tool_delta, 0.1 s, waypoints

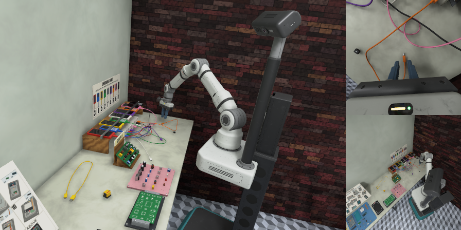R 9 682 1662, -9 99 -9, -74 0 68, 22. Base. Camera 1549, 4 37 93, 99 -12 0

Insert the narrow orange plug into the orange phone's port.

R497500520500500500500 B500500500
